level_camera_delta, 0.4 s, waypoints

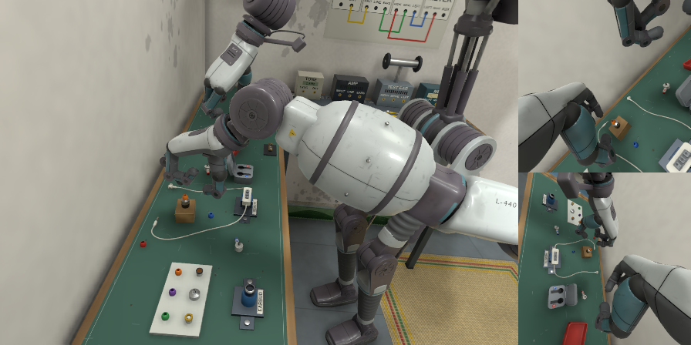R -56 305 721, -8 92 39, -69 23 -69, 13, tips 24 35 133, 26 82 135, 8 55 93. L -101 399 519, -10 100 -1, 94 9 -32, 24, tips 24 -26 134, 25 -88 135, 9 -55 93. Camera 489, 5 55 83, 100 -9 0

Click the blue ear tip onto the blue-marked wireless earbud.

R500500500500500500499t500500500i500500500m500500500 L509505507499548497489t500494499i500508500m500501500
